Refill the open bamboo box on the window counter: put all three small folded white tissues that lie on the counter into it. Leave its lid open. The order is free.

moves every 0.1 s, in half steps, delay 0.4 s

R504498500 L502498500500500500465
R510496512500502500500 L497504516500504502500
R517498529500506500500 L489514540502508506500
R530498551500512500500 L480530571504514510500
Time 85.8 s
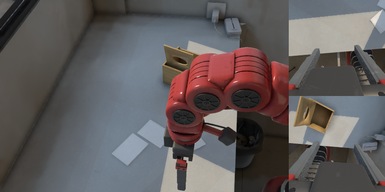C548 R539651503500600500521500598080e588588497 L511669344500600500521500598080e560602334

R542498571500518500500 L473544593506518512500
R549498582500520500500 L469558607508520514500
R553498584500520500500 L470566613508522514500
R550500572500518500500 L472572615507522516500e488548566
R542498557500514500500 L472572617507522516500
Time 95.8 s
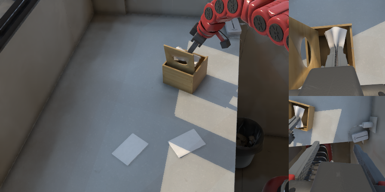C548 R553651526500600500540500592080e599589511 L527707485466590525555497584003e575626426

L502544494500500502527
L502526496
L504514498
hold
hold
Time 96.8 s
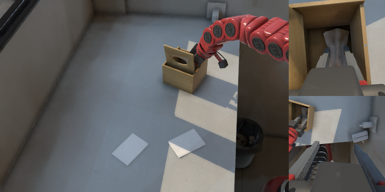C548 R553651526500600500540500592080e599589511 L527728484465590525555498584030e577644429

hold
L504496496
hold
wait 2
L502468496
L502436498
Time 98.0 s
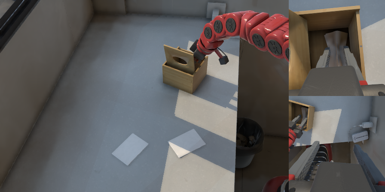C548 R553651526500600500540500592080e599589511 L527721485465590525555498584030e576641428

L536370489
Re496498500 L538400495500506500500e525484483
L524436491500504500500e530534499
L511468478500498498500e538564507
L501482468e536558511
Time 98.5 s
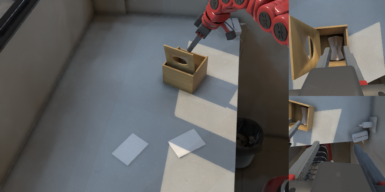C548 R553651526500600500540500592080e599589511 L531693484464590525555498584030e577623423

L503488466e530540513
L505486472e524524513
L507484476e520514513
L507480480498498500500e516506511
L507480480e514504510
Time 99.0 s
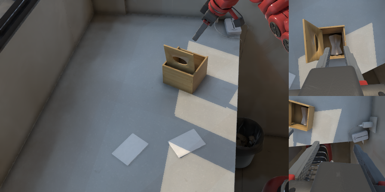C548 R553651526500600500540500592080e599589511 L534681481465590526555497583030e584626421

L507480480e514504510
L505476464500496498500e520506509
L502474426498490494500e532512511
L498482390496478490515e528518513
L494500374497468484500e508524506
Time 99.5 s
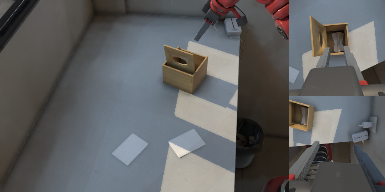C548 R553651526500600500540500592080e599589511 L535678477465590525554497584030e589630423

L490520376495462480500e484520487
L484534379495458478500e469512467
L480548383493458478500e459510455
L478558385493458478500e454514446
L476566387495458478500e446524442
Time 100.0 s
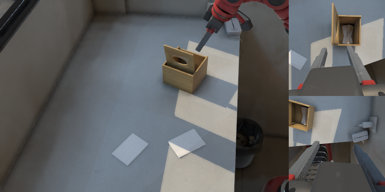C548 R553651526500600500540500592080e599589511 L535675459469593520543494590045e596633425

L474572389495458478500e440532438
L473580393497458480500e440540436
L471588397495460480500
L473594401497462482500
L475600407497466482500
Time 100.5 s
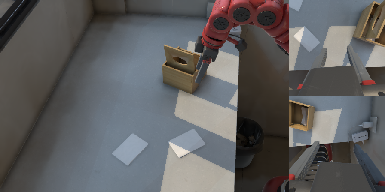C548 R553651526500600500540500592080e600589511 L529687435480598508512494599045e588636416

L479604417499470484500e445546418
L480604429498474486500e445534414
L486594448500480490500e452524422
L491580464500486494500e466522443
L495558480
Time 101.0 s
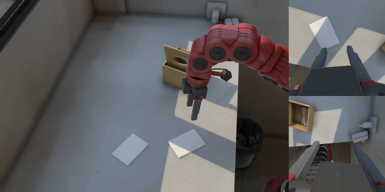C548 R553651526500600500540500592080e600589511 L523708414493600501482498598045e576646402

hold
L502510500
hold
hold
L502498498
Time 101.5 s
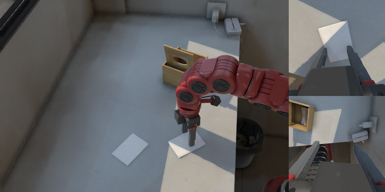C548 R553651526500600500540500592080e600589511 L520727404500600499470501595045e567652388

hold
hold
L502498500
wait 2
L502498498
hold
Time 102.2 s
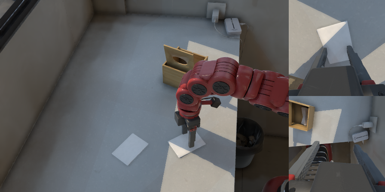C548 R553651526500600500540500592080e600589511 L520727404500600500470500595045e567653387

hold
L502508498
L502516498
L502524498
L500522498
L500518498
L500512498500500500460
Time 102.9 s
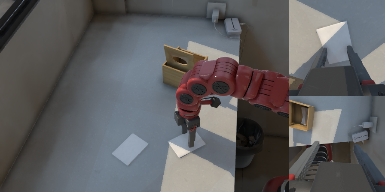C548 R553651526500600500540500592080e600589511 L520728405500600500470500595045e567653387

L502508498500500500460
L502504498500500500490
L504504496500500500490
L504504496500500500493
L504504496500500500495
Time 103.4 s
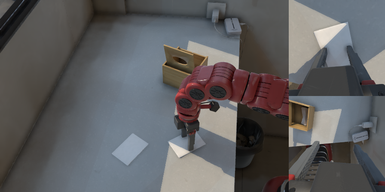C548 R553651526500600500540500592080e600589511 L520733405500600500470500595043e566655387

hold
hold
hold
hold
hold
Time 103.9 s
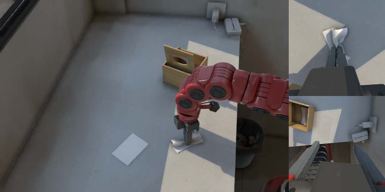C548 R553651526500600500540500592080e599589511 L520733405500600500470500595002e566655386

L504482498
L504458500
L502424506500504502500
L502402514500506504500
L507386526500510504500
L507380540502514506500
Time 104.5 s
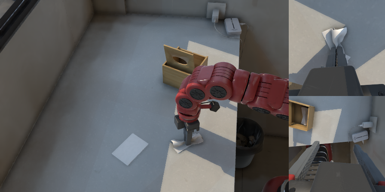C548 R553651526500600500540500592080e599589511 L520732405500600500470500595002e566655387

L508378554502520508500e509436542
L508384564502524510500e515440546
L512390574502526512500e514444552
L513396586502530514500
L517404595501532516500
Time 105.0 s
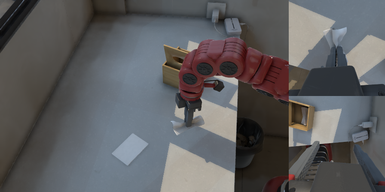C548 R553651526500600500540500592080e600589511 L520710410496600501476498597002e569646392

L517410599503534518500
L521422605505536518500e520460549
L522428611505540518500e524472559
L524438615505540518500e526482565
L526448617505540520500e528490567
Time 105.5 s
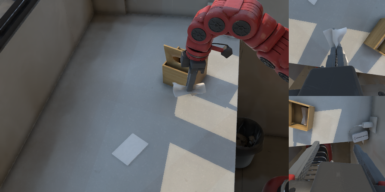C548 R553651526500600500540500592080e599589511 L522687428487599504497495600002e574633403

L526458619505540522500e528492561
L528470619505540522500e524492551
L530486619505536518500e517494543
L530508617506530514500e507496536
L523542607504520510500e495504532
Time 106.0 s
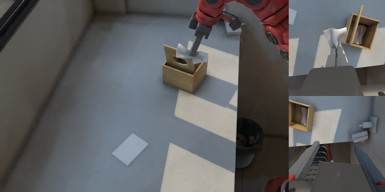C548 R553651526500600500540500592080e600589511 L527674453476596513527494596002e579627416

L509576584e489518528
L492598552504504502500e481538515
L481604523e478546503
L476594501
L476574489
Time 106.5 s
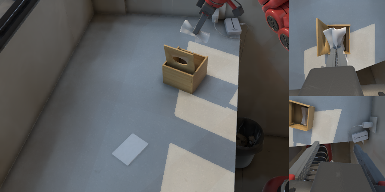C548 R553651526500600500540500592080e600589511 L532675479469593521548497588002e583625426

L486546488
L492520492
L500506494
hold
hold
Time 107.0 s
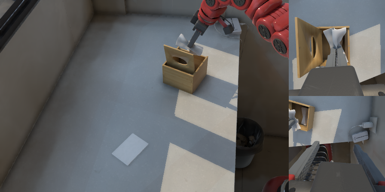C548 R553651526500600500540500592080e600589511 L528695484469592523549495587002e579632427

hold
hold
hold
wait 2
L504520496
L502544496
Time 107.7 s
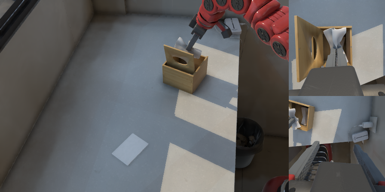C548 R553651526500600500540500592080e600589511 L527696483469592523549495587002e578634427

L502576496
L502592498
L502596496
L502588498
L502574496
